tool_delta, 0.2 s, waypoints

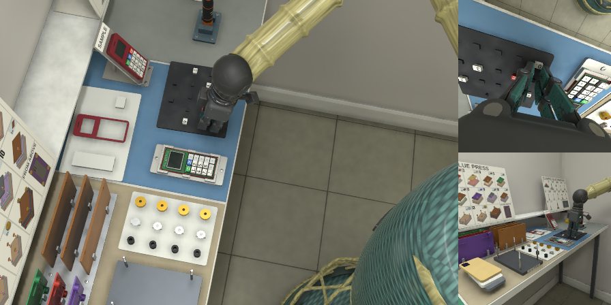R 28 1412 724, -18 98 3, -16 1 -99, 13. Base. Camera 2245, 5 91 41, 100 -5 0

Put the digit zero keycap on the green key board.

R499504493498500500494 B500500500
